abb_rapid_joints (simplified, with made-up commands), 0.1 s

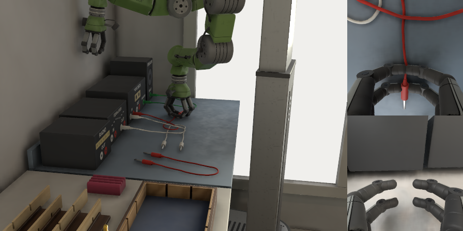R joints -35 31 29 49 132 126 69, 571 121 259, 15 2 -99, -17 99 0, 26, tips 19 -21 131, 18 21 130, -18 21 131, -18 -21 131. L joints -49 -27 30 79 149 99 6, 261 -3 -3, 1 0 -100, 98 -21 1, 0, tips 18 6 128, 18 -4 128, -18 -11 128, -18 11 128. Torso joints 816. Base. Camera -264 1551 546, 31 -90 -31, -94 -33 1
T_ROB_R: MoveAbsJ [-34.7,30.6,29.3,49.0,131.6,126.1,69.4], v10, fine, tool0;
T_ROB_R: g_MoveTo 25.7;
T_ROB_R: Set_thumb [18.5,-21.0,130.7];
T_ROB_R: Set_index [18.4,20.6,130.4];
T_ROB_R: Set_middle [-18.4,21.0,130.6];
T_ROB_R: Set_ring [-18.4,-20.6,130.6];
T_ROB_L: MoveAbsJ [-48.7,-26.8,30.5,78.5,149.3,98.7,6.3], v10, fine, tool0;
T_ROB_L: g_MoveTo 0.0;
T_ROB_L: Set_thumb [17.9,5.8,128.2];
T_ROB_L: Set_index [18.4,-4.3,128.2];
T_ROB_L: Set_middle [-18.4,-11.3,127.8];
T_ROB_L: Set_ring [-18.4,11.4,128.1];
Set_torso [815.5];
Set_base [0.0,0.0,0.0];

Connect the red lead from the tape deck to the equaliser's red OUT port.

T_ROB_R: MoveAbsJ [-34.7,30.5,29.4,49.1,131.6,126.2,69.4], v10, fine, tool0;
T_ROB_R: g_MoveTo 25.9;
T_ROB_R: Set_thumb [18.5,-21.1,131.2];
T_ROB_R: Set_index [18.4,21.4,131.1];
T_ROB_R: Set_middle [-18.4,21.3,130.8];
T_ROB_R: Set_ring [-18.4,-20.8,130.8];
T_ROB_L: MoveAbsJ [-48.6,-29.3,33.5,81.7,147.1,103.7,4.0], v150, fine, tool0;
T_ROB_L: g_MoveTo 0.4;
T_ROB_L: Set_thumb [18.1,-11.4,114.7];
T_ROB_L: Set_index [18.4,22.1,106.6];
T_ROB_L: Set_middle [-18.4,15.3,108.4];
T_ROB_L: Set_ring [-18.4,-15.4,108.5];
